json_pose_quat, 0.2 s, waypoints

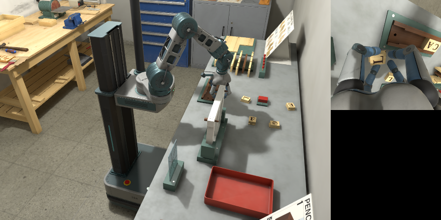R 428 140 881, -6 20 -98, 48 87 15, 31, tips 0 -32 157, 21 0 153, 0 18 153, -38 0 158. Base. Camera 608 -1211 1758, -28 75 -60, 94 33 -3
{"arm": {"position": [0.428, 0.140, 0.881], "rotation": [0.054, -0.243, -0.964, -0.090], "gripper": 0.031, "thumb": [0.000, -0.032, 0.157], "index": [0.021, 0.000, 0.153], "middle": [0.000, 0.018, 0.153], "ring": [-0.038, 0.000, 0.158]}, "base": [0.000, 0.000, 0.000]}

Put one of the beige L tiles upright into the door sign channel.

{"arm": {"position": [0.412, 0.153, 0.881], "rotation": [0.062, -0.087, -0.991, -0.074], "gripper": 0.016, "thumb": [0.000, -0.023, 0.154], "index": [0.020, 0.000, 0.153], "middle": [0.000, 0.018, 0.152], "ring": [-0.022, 0.000, 0.153]}}
